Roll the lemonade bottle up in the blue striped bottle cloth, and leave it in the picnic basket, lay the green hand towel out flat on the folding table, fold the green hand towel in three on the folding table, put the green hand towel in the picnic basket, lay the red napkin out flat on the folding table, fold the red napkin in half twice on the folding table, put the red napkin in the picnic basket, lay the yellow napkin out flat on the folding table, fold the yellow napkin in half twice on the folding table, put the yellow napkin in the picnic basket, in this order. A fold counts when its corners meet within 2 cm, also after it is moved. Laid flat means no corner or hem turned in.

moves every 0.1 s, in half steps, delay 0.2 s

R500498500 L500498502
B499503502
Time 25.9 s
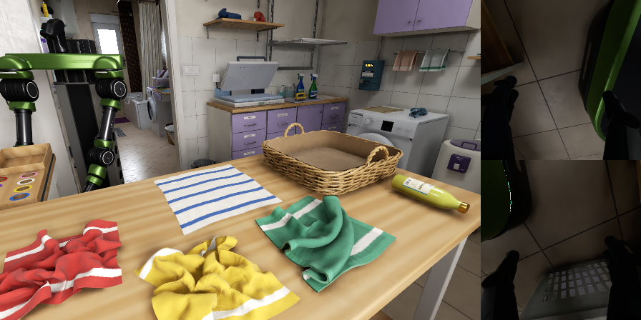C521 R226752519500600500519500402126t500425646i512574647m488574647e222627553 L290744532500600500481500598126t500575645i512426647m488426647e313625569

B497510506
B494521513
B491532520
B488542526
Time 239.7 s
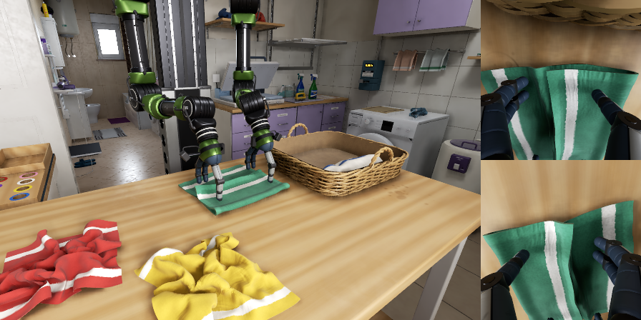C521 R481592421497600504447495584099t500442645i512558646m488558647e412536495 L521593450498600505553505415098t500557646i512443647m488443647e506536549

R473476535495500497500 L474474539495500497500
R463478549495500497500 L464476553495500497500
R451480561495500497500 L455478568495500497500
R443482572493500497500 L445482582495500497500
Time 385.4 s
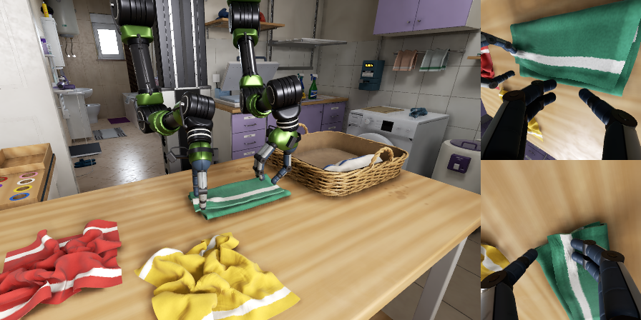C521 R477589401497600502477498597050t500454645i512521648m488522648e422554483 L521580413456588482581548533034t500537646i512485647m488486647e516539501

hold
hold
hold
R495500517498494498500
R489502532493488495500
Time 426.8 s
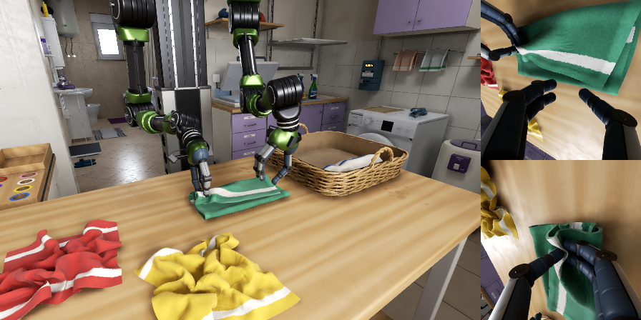C521 R479592409522589459458546578000t500497642i512513646m488513646e399554509 L522580413456588482582547533034t500537646i512485647m488486647e516539500

R500502502502502502500
R502506502507500505500
R502508502511500506500
R502510500513500506500
R500508500513500508500
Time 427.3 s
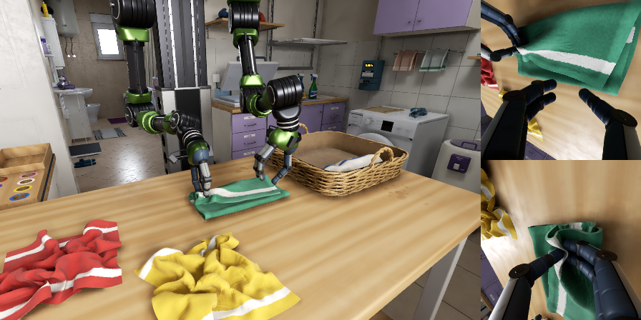C521 R479592409521590461457544579000t500497642i512513646m488513646e400554508 L522580413456588482582547533034t500537646i512485647m488486647e516539500

R500508500515500508500
R502508500518500511500
R502508498522500511500
R502508498524500512500
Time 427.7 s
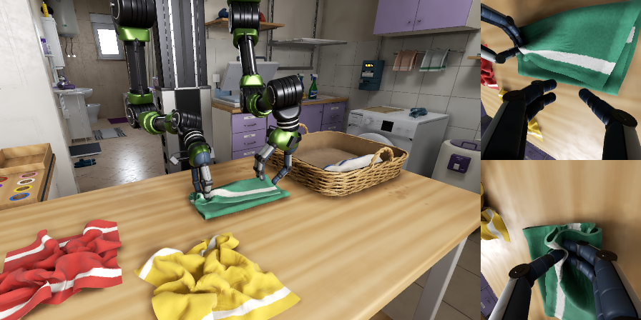C521 R479594409517593468456536582000t500497642i512513646m488513646e403555505 L522580413456588482582547533034t500537646i512485647m488486647e516539500

R502506498524500512500
R502506498525500514500
R500506500525500514500
R500506500525500514500
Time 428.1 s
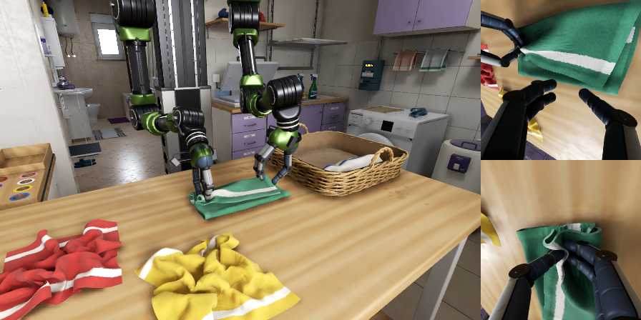C521 R479595408511597480454523586000t500497642i512513646m488512646e408555500 L522580413456588482582547533034t500537646i512485647m488486647e516539500

R500506500524500512500
R500504500518500509500
R498504502
hold
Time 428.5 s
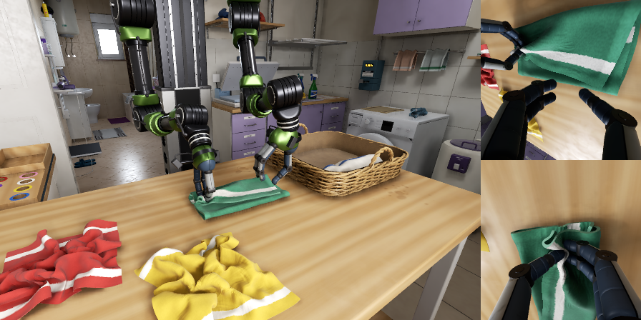C521 R480595408504600493453508588000t500497642i512513646m488512646e413555494 L522580413456588482582547533034t500537646i512485647m488486647e516539501

hold
hold
Rt500495503i500499500m500499500
Rt500480504
hold
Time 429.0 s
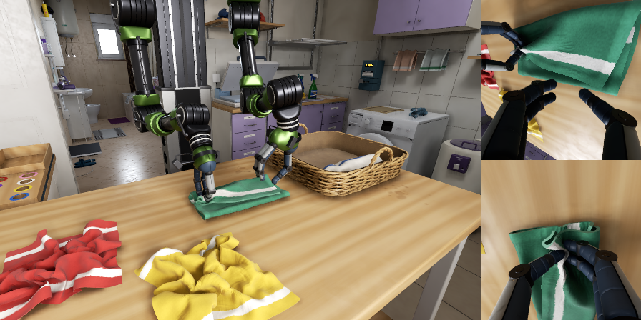C521 R480595408503600496453505588000t500497642i512513646m488513646e415555492 L522580413456588482582547533034t500537646i512485647m488486647e516539501

hold
Ri500500501
hold
hold
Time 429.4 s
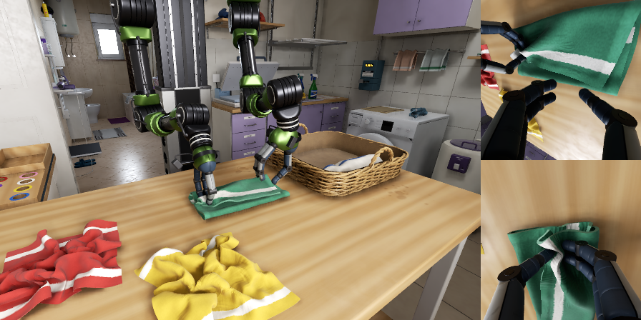C521 R479595408502600496453505588013t500480645i512511646m488511646e415555492 L522580413456588482582547533034t500537646i512485647m488486647e516539501

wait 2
Rt500478501
Rt500474502
Rt500474501
Rt500484499
hold
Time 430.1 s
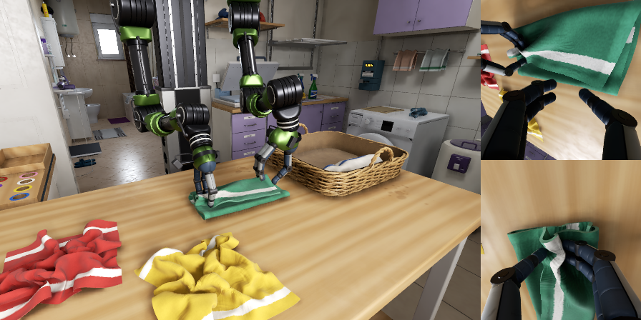C521 R479595408502600496453505588029t500464647i512511646m488511646e415555492 L522580413456588482582547533034t500537646i512485647m488486647e516539500

Rt500496499
hold
hold
hold
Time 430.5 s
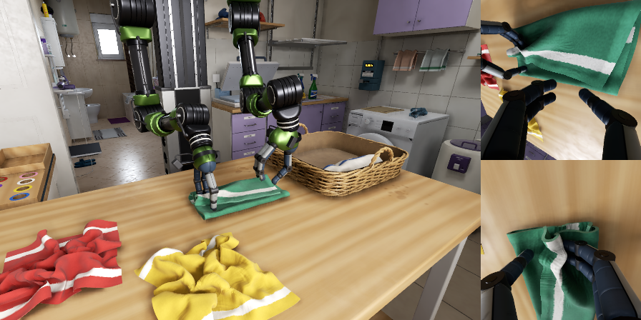C521 R479595408502600496453505588045t500448646i512511646m488511646e415555492 L522580413456588482582547533034t500537646i512485647m488486647e516539500

R498502502487500494500
R497502505476500488500
R495500509467500483500
R495500509462500480500
R495500509462500478500
R495500509462500478500
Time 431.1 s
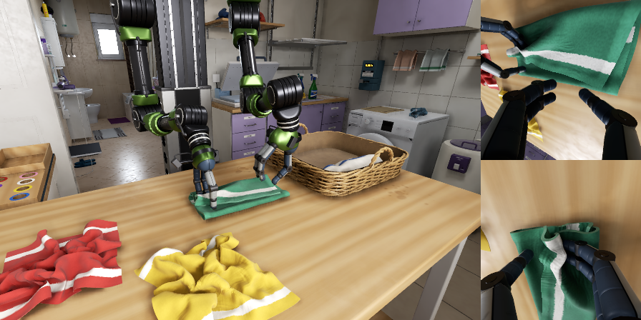C521 R479595408507599487453515587045t500448646i512511646m488511646e411555496 L522580413456588482582547533034t500537646i512485647m488486647e516539501

R497500507471500485500
hold
hold
hold
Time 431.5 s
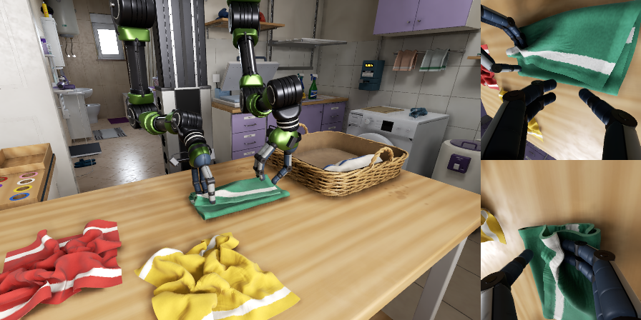C521 R479595409517593468456536582045t500448646i512510646m488511646e403555505 L522580413456588482582547533034t500537646i512485647m488486647e516539500

hold
R500498502500500500500
hold
hold
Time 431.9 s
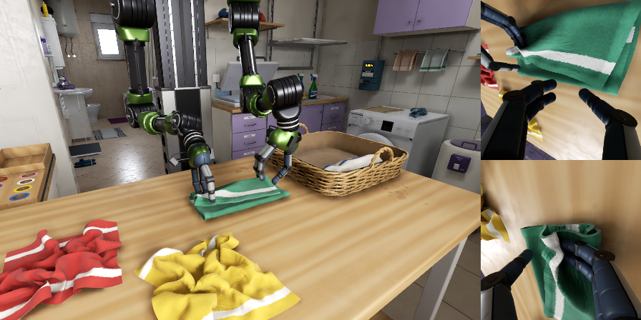C521 R479594409518592465457539581045t500448646i512510646m488511646e402555506 L522580413456588482582547533034t500537646i512485647m488486647e516539500

hold
hold
R498500502493500495500
R498500502487500492500
R497502505482500491500
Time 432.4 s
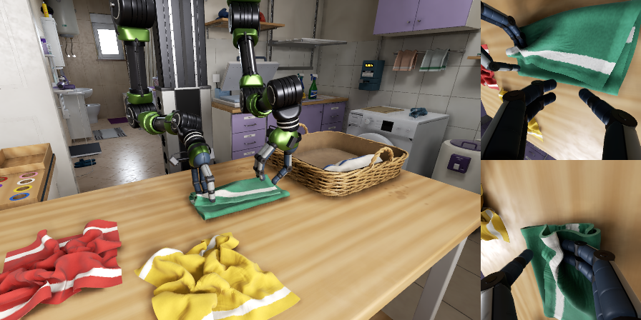C521 R479594409518592466457539581045t500448646i512510646m488511646e402555506 L522580413456588482582547533034t500537646i512485647m488486647e516539500

R499502504480500489500
R499502504485500492500
hold
hold
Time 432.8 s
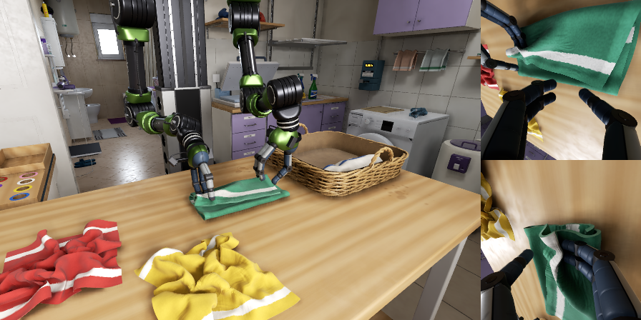C521 R479594409522588458459548578045t500448646i512510646m488511646e399554508 L522580413456588482582547533034t500537646i512485647m488486647e516539500

hold
hold
Rt500510500
Rt500525500
Rt500524500
